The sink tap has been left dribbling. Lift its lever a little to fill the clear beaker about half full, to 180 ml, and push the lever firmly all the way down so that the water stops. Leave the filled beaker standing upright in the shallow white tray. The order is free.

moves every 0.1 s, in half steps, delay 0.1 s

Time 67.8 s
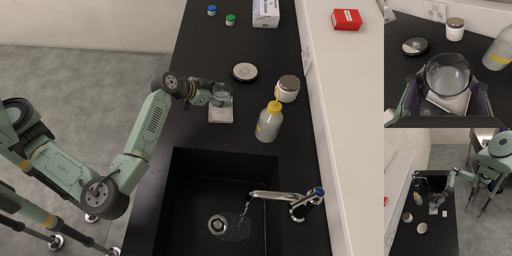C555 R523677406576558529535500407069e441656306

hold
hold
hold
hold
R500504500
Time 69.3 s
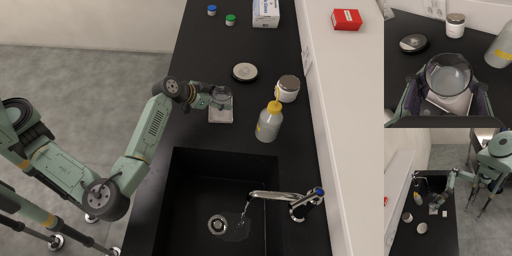C555 R523681406577557529535500407069e441659306

hold
hold
hold
hold
hold
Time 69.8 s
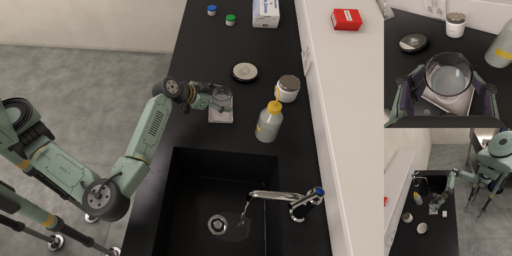C555 R523682406577557529536500407088e441659306

hold
R491490497
R478480492500500500505
R457460483
R441442476500500500509e473474470
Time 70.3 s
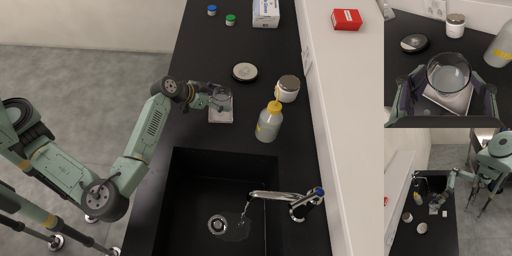C555 R520679405577557529535500406091e439657304

R435428462
R443430449500502500500
R473440424500508500500
R506454404500514502495
R530466391500516502500
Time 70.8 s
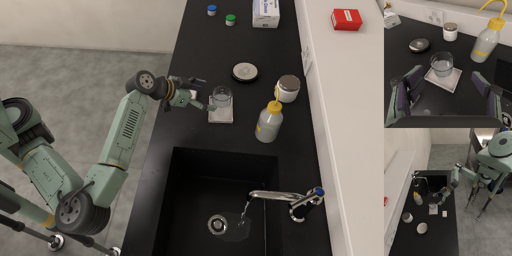C555 R508664394578557527533500406098e430650295

R538472390500516500492e458504467
R540474390500516500500
R540474392500516500500
R540474392500516500500
R540474392500518500495
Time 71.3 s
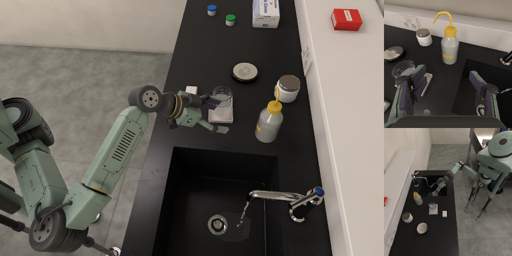C555 R517656366580557517520500402090e418650286

R540474392500518500500
R540472390498516498496
R540472390498516498500e486500492
R540472390500516500500
R540474390500518500500
